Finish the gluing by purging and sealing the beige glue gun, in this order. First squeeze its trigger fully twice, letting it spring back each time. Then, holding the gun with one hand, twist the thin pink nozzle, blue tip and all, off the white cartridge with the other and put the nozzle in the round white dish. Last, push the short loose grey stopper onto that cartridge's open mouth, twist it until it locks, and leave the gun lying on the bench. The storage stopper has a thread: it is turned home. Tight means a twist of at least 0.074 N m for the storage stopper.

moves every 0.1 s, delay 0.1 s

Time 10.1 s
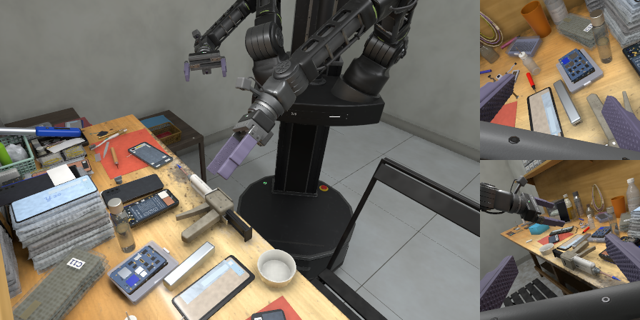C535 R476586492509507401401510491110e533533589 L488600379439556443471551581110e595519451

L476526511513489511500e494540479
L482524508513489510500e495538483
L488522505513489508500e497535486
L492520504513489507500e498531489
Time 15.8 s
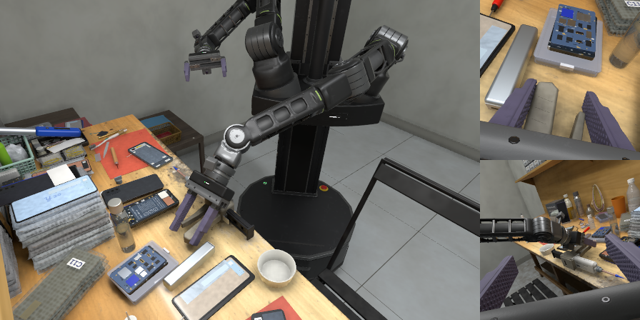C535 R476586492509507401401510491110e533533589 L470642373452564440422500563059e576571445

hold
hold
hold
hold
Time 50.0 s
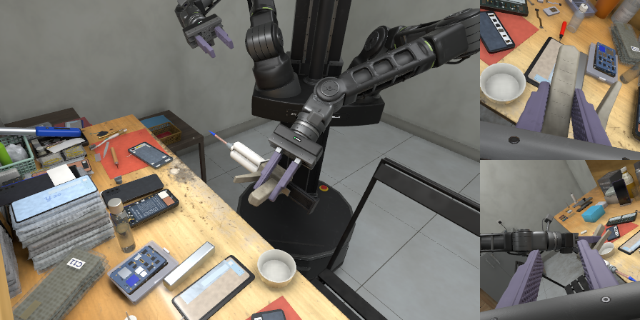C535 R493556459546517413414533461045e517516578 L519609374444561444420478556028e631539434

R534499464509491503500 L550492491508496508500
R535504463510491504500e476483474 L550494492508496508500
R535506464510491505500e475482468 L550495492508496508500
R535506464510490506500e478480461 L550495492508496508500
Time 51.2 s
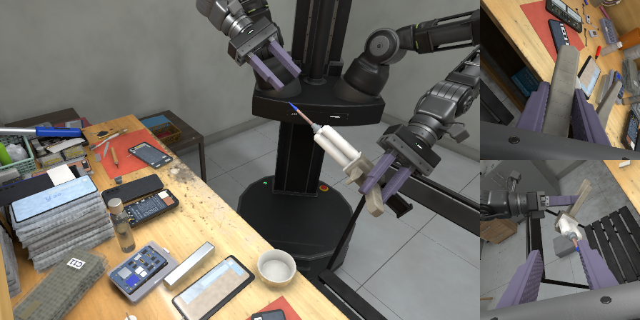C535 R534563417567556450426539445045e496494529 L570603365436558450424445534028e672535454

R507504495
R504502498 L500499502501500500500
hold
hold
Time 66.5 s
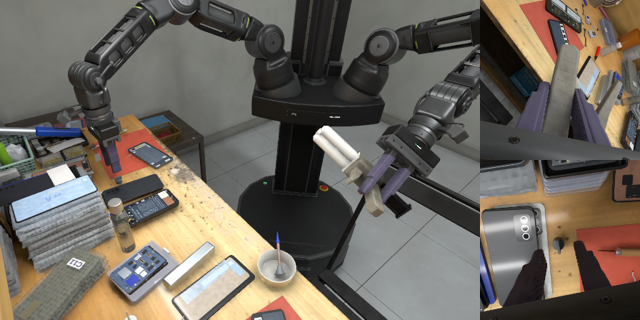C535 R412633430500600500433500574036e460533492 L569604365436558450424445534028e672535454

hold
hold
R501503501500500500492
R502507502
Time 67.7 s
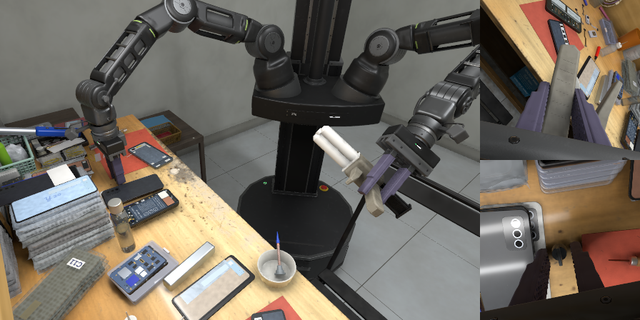C535 R413645430501600500433500575028e458539490 L569604365436558450424445534028e671535454

R501501501
hold
hold
R501499500500501500472
hold
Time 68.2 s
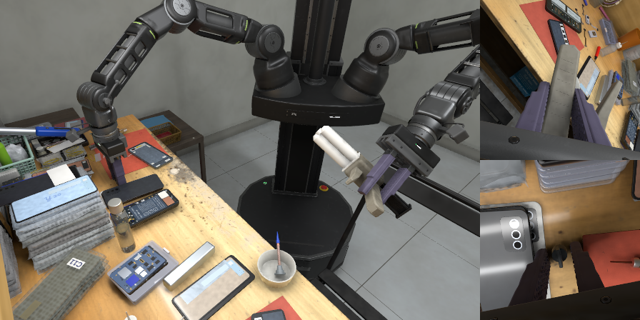C535 R413646430500600500433500575028e458539490 L569603365436558450424445534028e671535454

hold
hold
hold
hold
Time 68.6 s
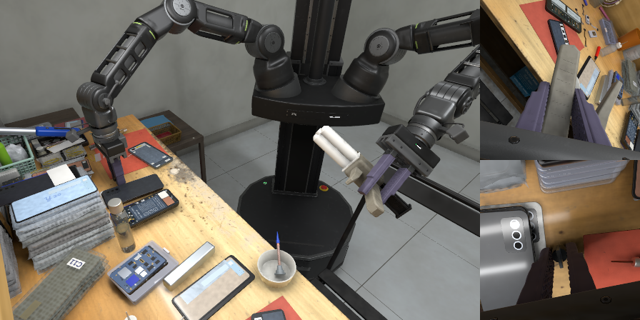C535 R414646430500600500434500575017e458539490 L569604365436558450424445534028e671535454

hold
hold
R500493501
R500487501
R502478501499499500500
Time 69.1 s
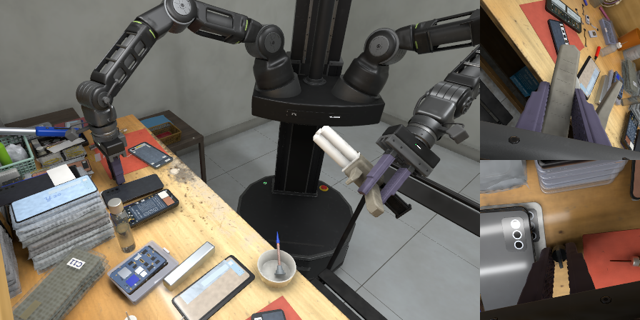C535 R413643430500600500434500575017e459538491 L569604365436558450424445534028e671535454

R504473500499498500500
R509472500498496501500
R515475498496492501500
R521479497493488502500
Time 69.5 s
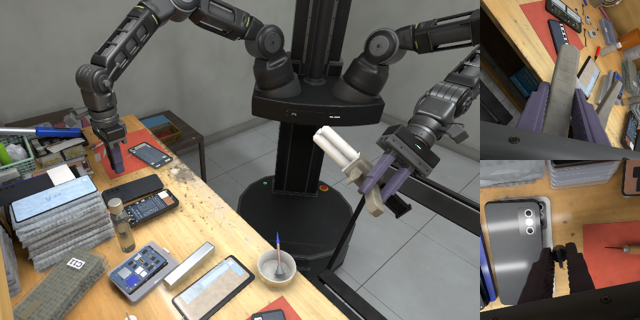C535 R416633429499600497430501572017e461531493 L569604365436558450424445534028e672535454

R525482496492486502500
R528483495491485502500
R529484495491485502500
R528484496491485502500
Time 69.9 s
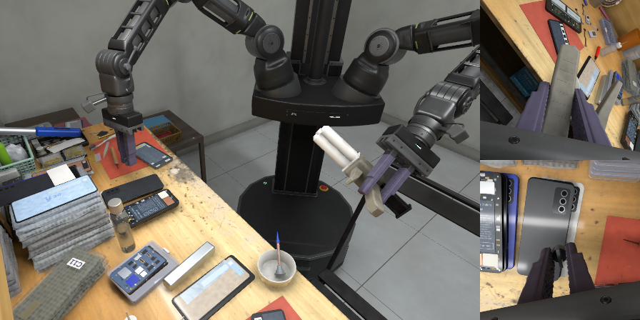C535 R429625427497598483415507552017e467517503 L569604365436558450424445534028e672535454

R528484496491485502500
R529484495491484501500e508487520
R529484495491484501500e504491523
R528484496491485502500e504493523
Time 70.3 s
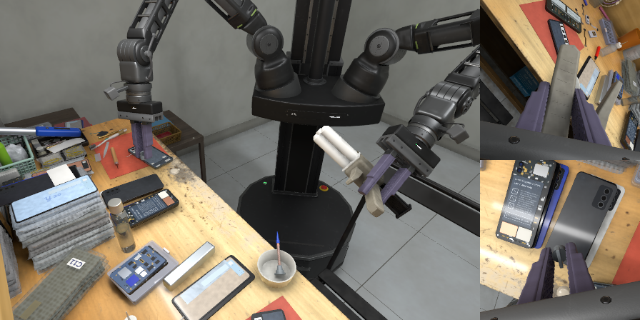C535 R439619425499596471406509532017e470512509 L569604365436558450424445534028e672535454

R528483495491485502500e504495522
R529483495491484502500e502497522
R530484496490484502500e500500524
R530484496490484502500e496506525
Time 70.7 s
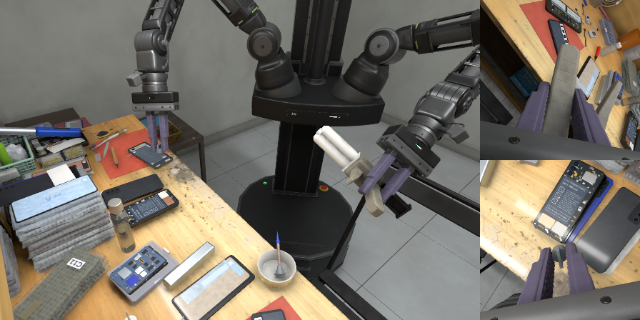C535 R454611422505590457400507505017e473508522 L569603365436558450424445534028e672535454

R529483495491484501500e491512527
R529483496491485501500e486518527
R530483496491485502500e484523528
R530483496490484502500e482528525
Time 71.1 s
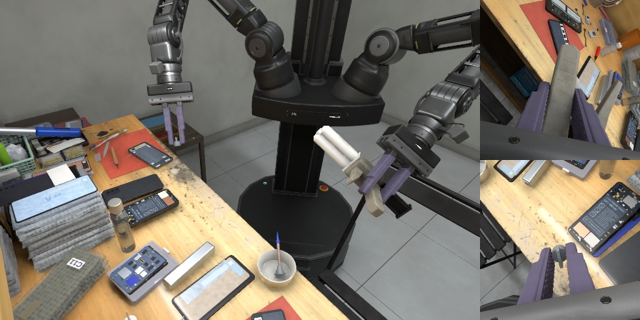C535 R465605420512585448401504484017e470512531 L569603365436558450424445534028e672535454

R530483496491484502500e484527520
R531484496491484502500e488522515
R531484496491485502500
R530483497491485502500
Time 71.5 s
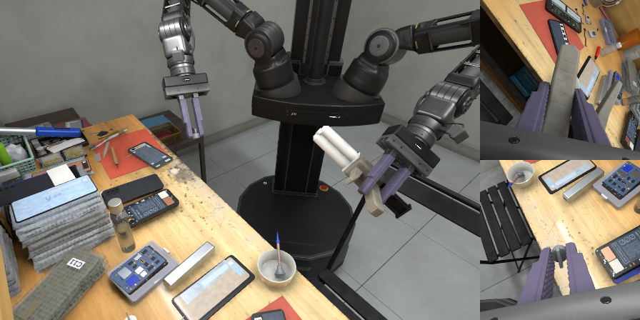C535 R478598418522578441408496460017e464523540 L569604365436558450424445534028e672535454

R530483498491484502500
R531484497491484502500
R531484497491484502500
R531484498491484502500e490519498
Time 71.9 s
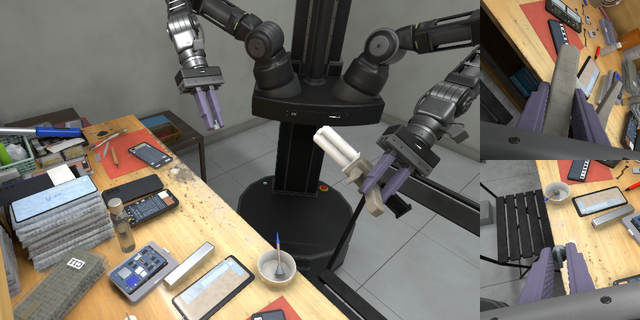C535 R491591417534571438420486441017e460531543 L569603365436558450424445534028e672535454

R530483498491484502500e490518496
R530483498491485502500e490518493
R531483498491485502500e490519491
R531483498491484502500e490518488
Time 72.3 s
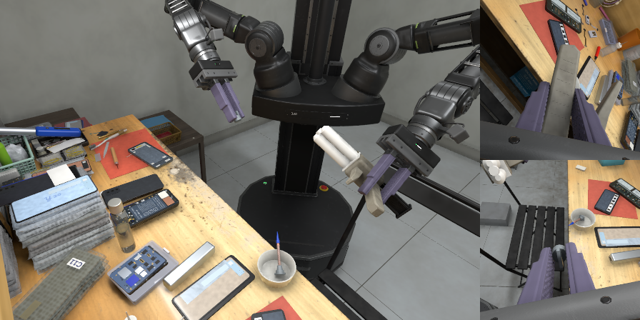C535 R504584415546564438437475427017e456539541 L569603365436558450424445534028e671535454

R530484499491484502500e491517485
R530484499491485502500e491517483
R531485498491485502500e492514481
R531489497492486502500
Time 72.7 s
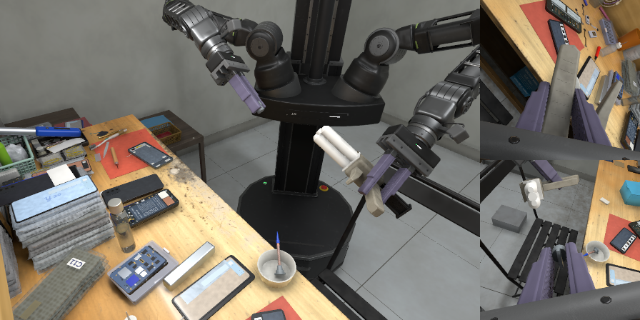C535 R517577414558557442456462418017e452546535 L569603365436558450424445534028e671535454

R531495495493488501500
R531501492494490501500
R532506491495492501500
R531508491495493501500
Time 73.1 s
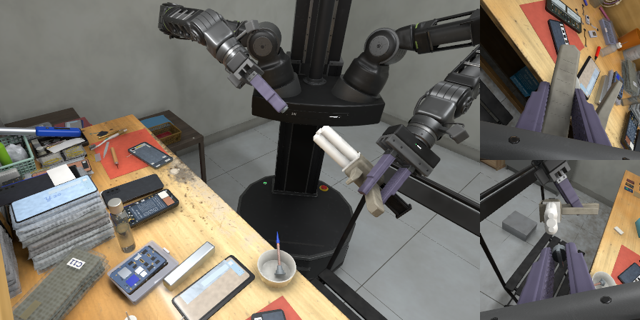C535 R532577411567553448474452416017e449551521 L569604365436558450424445534028e671535454

R528508491496494501500e501498475
R521506493497496501500
R514504497498497501500
R507501500
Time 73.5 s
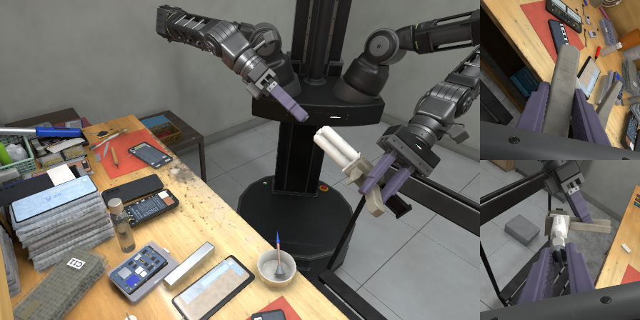C535 R541580407570552451480448417017e449550513 L569604365436558450424445534028e671535454

hold
hold
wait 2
R500500501
hold
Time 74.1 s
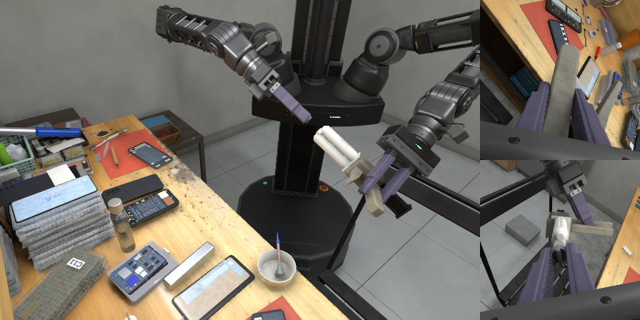C535 R542580407570552451481448417017e450550512 L569604365436558450424445534028e672535454

hold
hold
R502500500
R504502499
R506504497499500500500
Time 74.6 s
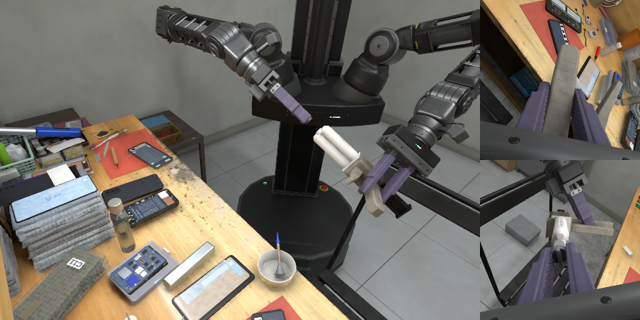C535 R543581407571552451481448417017e450550511 L569604365436558450424445534028e672535454

R508505496499501500500
R508505496
R507504497
R505503498
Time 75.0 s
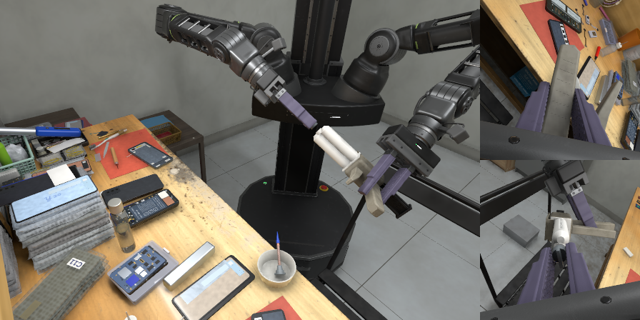C535 R546583405570551450480447417017e450549508 L569604365436558450424445534028e671535454

R504502498
R503501499
R503501499
hold
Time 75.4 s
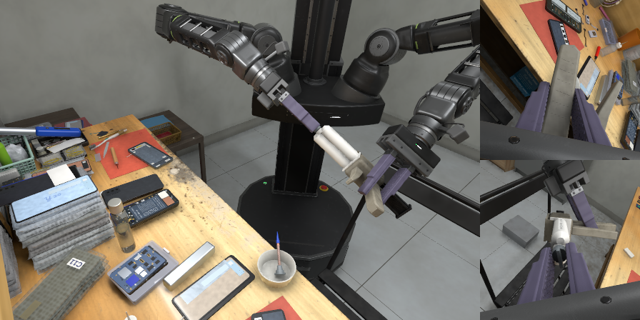C535 R548584404570551450480447417017e451548506 L569604365436558450424445534028e672535454

R502500500
hold
R501500500502502498500
R501500500516512489500
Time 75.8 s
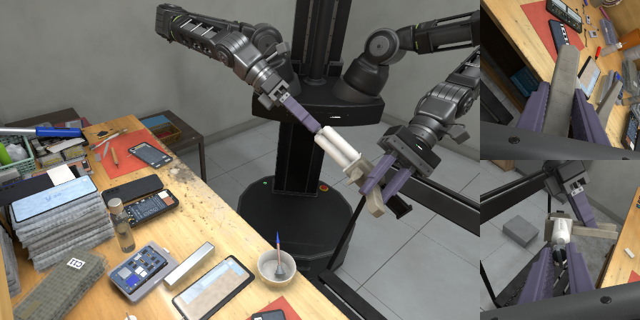C535 R548584403570551450478449417017e451548506 L570604365436558450424445534028e672536454

R501500500530522479500
R501499500536527474500e509471502
R500499500537528473500e509475501
R500499500538528473500e505486500
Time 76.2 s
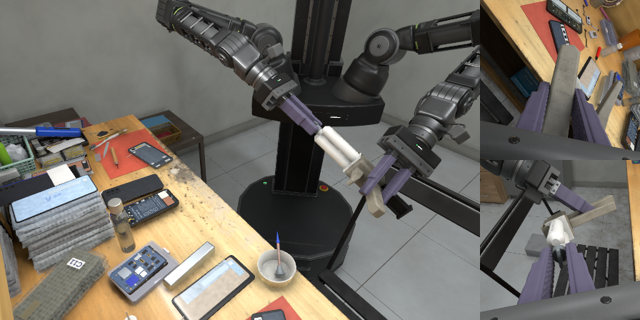C535 R548584403570551451443498418017e453541507 L570604365436558450424445534028e672535454

R500500500538528474500e502496498
R500500500538528474500e501499498
R501499500538529473500e501497499
R500499500538529473500e501497499
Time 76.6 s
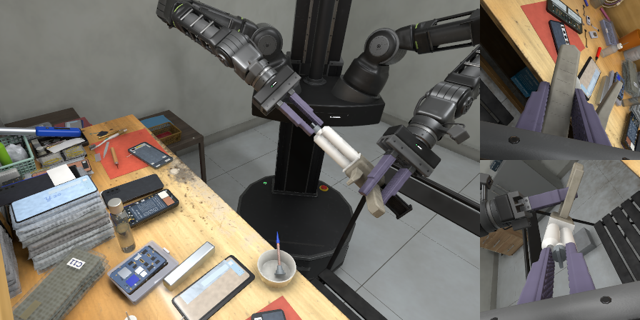C535 R548584403570551451430561464017e454538507 L570604365436558450424445534028e671535454

R500500500535526475500e501497499
R500500500522516485500e501498499
R501500501508506495500
hold
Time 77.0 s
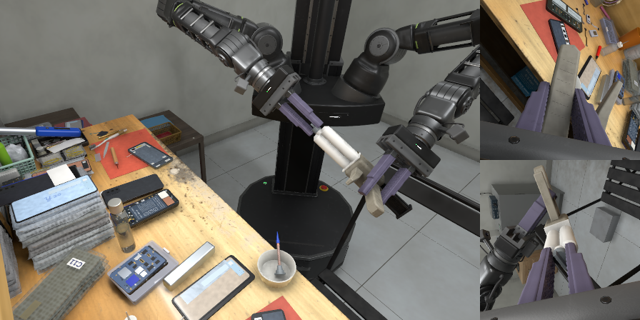C535 R548584403570551450448584513016e454537507 L569604365436559451424445534028e672535454

hold
hold
R500499501501500500518
hold
hold
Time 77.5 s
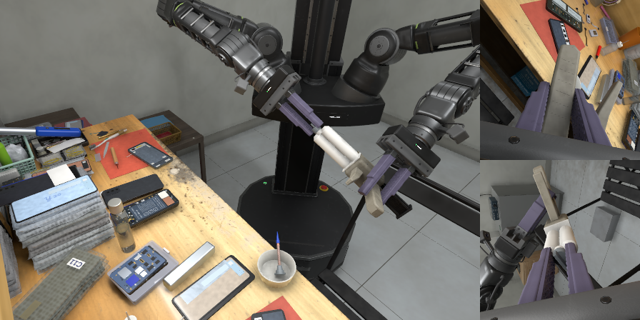C535 R548584403570552451448584513016e454537507 L569604365436559451424445534028e671535454

hold
hold
hold
R499499502
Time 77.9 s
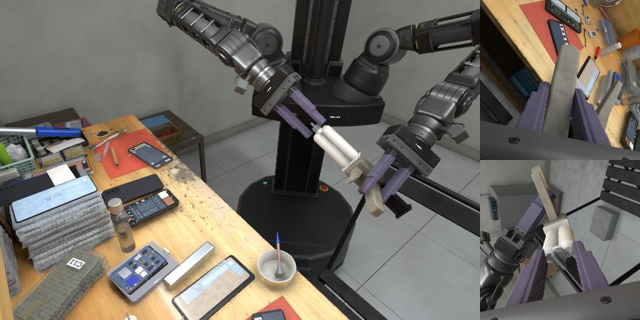C535 R548584403570552451448584514034e454537507 L569603365436558450424445534028e671535454

R497497504
R493494506
R485491510499501500500
R477489514499502501540e493511527 L499499501
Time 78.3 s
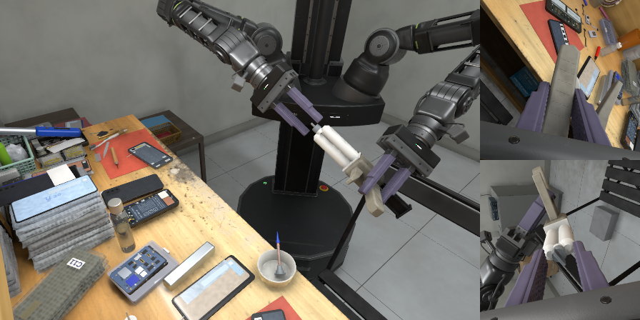C535 R544582406569552450448584514034e453538512 L569604365436558450424445534028e672535454

R468490516499505504540e496507534 L492499503500501498500
R459494517498508506540e502498542 L483500505500502496500
R453497517498510508540e507492548 L470503507499504494500
R450499517498512509540e511492548 L459504509499505491500
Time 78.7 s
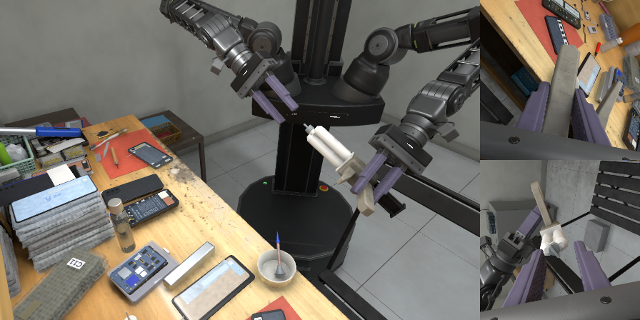C535 R530580412561555443444581517041e453539525 L564604366437560452423448536028e668533452

R448501517498512509540e514493548 L452505511498506489500
R448500518497512509540e514501545 L449504512498506489500
R449500518497512510540e510515541 L449505512498506489500
R448500518498512510538e506527536 L449504512498506489500
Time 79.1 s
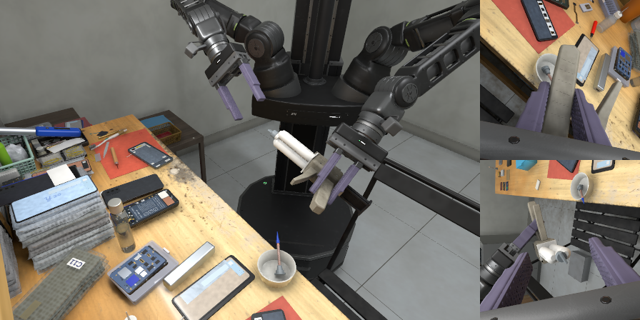C535 R507580419541560431437573525077e458537546 L542607370443568455419462545028e650528444

R448500517498513509500e506531531 L450506512498506489500
R449499517497513509500e507534528 L450507511498506489500
R450499517497512509500e506538522 L452511510499506490500
R454499516498511509500e504540516 L453516510499506491500
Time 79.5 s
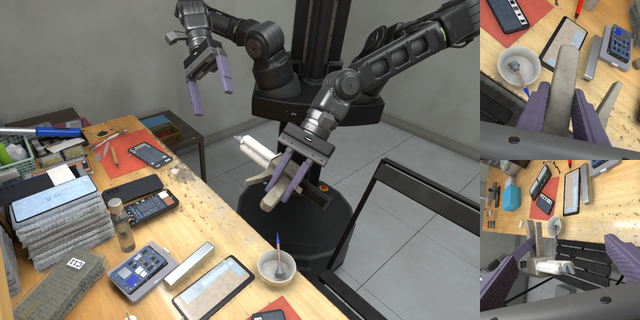C535 R484580426519561423433565535110e461550561 L520610374451576457419478554028e629531437

R466499512499509507500e502532508 L455522510498505492500
R478499508499506504500e501524504 L456525510498504493500
R489499504e500513501 L457526509499504493500
R497499502500501501500e500503500 L458527508499504493500
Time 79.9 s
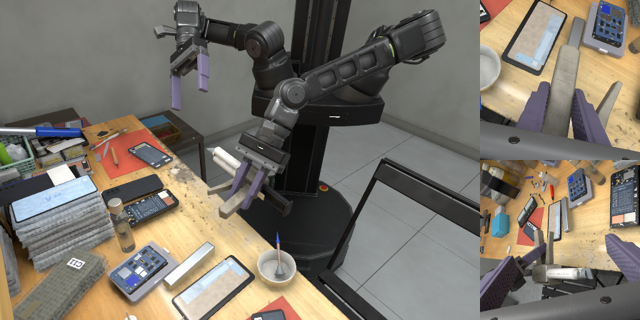C535 R471580431505560420432561541110e463565565 L499621378458581459421490560028e607540435

Re499500499 L461527507499504494500
L467526505499504495500
L478525502499502497500
L488524500499501499500
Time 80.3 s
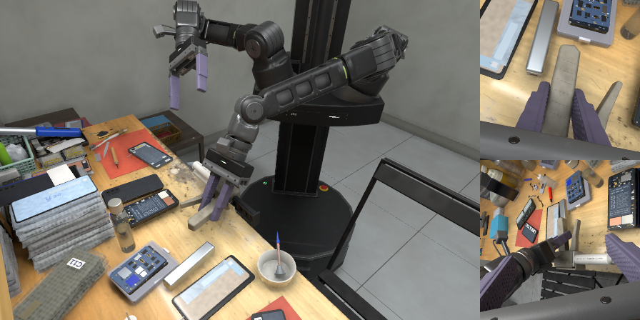C535 R470580431505560420432560542110e463566565 L482634380464584460424499565028e582557441

L495520498
L499515499
L501508500501500500500
L502504501
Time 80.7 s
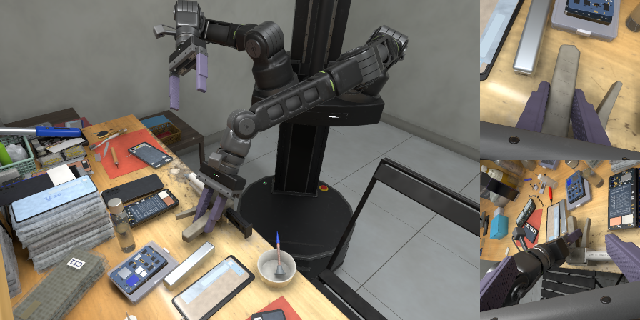C535 R470580431505560420432560542110e463566565 L481641380464584459424499566028e579562443

hold
L501499501
hold
hold
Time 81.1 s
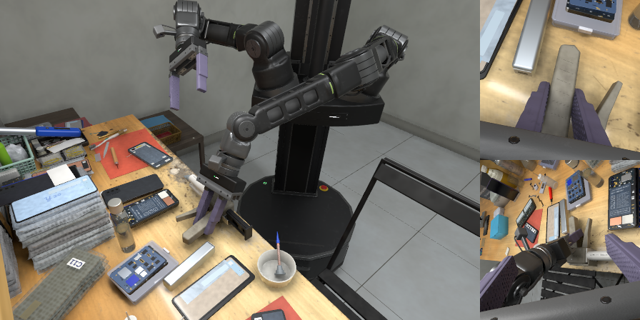C535 R470580431505560420432560542110e463566565 L481642379464584460424499565028e579563443

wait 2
R502499501 L503498501
L503497501
L503497501
hold
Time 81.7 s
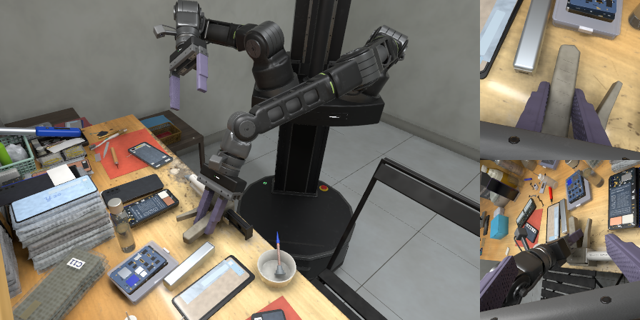C535 R470580431505560420432560542110e463566565 L481642380464584460424499566028e579563443

hold
hold
L501499501500500500511
hold
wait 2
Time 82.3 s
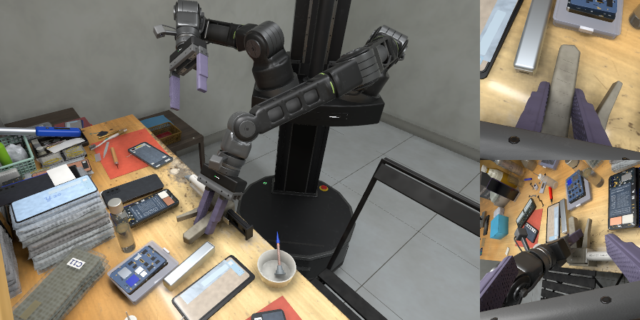C535 R470580431505560420432560542110e463566565 L481642379464584459424499565031e579563443

R502499500
hold
L501497501
L502493502
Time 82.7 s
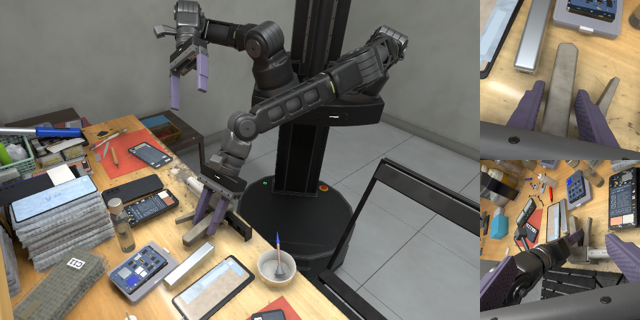C535 R470580431505560420432560542110e463565565 L481642379464584460424499565039e579562443

L502487502
L503480503
L503473504
L505468506
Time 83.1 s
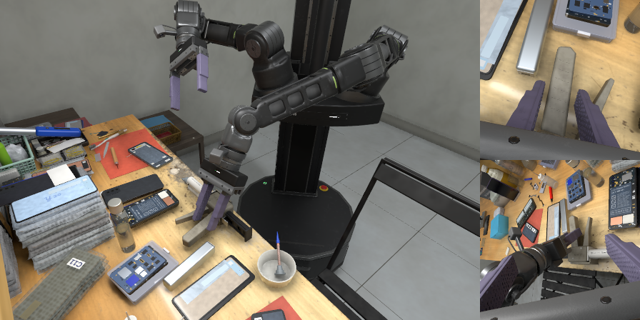C535 R471580431505560420432560542110e463565565 L482635380464584459424499565039e582557442

L507464508500500500540
L509461509500500500540
L510458511500500500540
L510456512500500500540
